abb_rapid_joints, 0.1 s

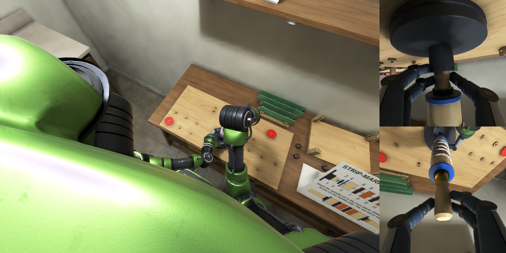R joints -44 6 133 -53 -111 -92, 460 -5 368, 49 23 -84, -42 91 0, 22, tips 0 -21 146, 12 20 147, -12 17 146. L joints -50 -14 86 -83 -62 -13, 461 3 83, 80 -37 -47, 50 85 17, 25, tips 0 19 144, 12 -28 146, -12 -18 146. Torso joints 759. Base. Camera 84 31 931, 35 20 -91, 50 -87 0
T_ROB_R: MoveAbsJ [-43.7,6.1,133.0,-53.0,-111.3,-91.9], vmax, fine, tool0;
T_ROB_R: g_MoveTo 22.1;
T_ROB_R: Set_thumb [0.0,-20.7,145.9];
T_ROB_R: Set_index [11.5,20.2,146.9];
T_ROB_R: Set_middle [-11.5,16.7,146.2];
T_ROB_L: MoveAbsJ [-49.7,-14.4,86.0,-83.2,-62.5,-12.7], vmax, fine, tool0;
T_ROB_L: g_MoveTo 24.6;
T_ROB_L: Set_thumb [0.0,18.7,144.1];
T_ROB_L: Set_index [11.5,-28.4,145.9];
T_ROB_L: Set_middle [-11.5,-17.6,145.6];
Set_torso [759.0];
Set_base [0.0,0.0,0.0];

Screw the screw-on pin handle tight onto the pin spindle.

T_ROB_R: MoveAbsJ [-35.0,2.6,137.7,-33.1,-98.9,-108.2], vmax, fine, tool0;
T_ROB_R: g_MoveTo 26.8;
T_ROB_R: Set_thumb [0.0,-23.1,145.2];
T_ROB_R: Set_index [11.5,23.8,146.9];
T_ROB_R: Set_middle [-11.5,20.2,146.2];
T_ROB_L: MoveAbsJ [-49.7,-14.4,86.0,-83.3,-62.5,-12.6], vmax, fine, tool0;
T_ROB_L: g_MoveTo 9.9;
T_ROB_L: Set_thumb [0.0,-5.3,134.1];
T_ROB_L: Set_index [11.5,-5.9,139.2];
T_ROB_L: Set_middle [-11.5,9.4,131.6];
Set_base [-0.1,0.2,0.0];
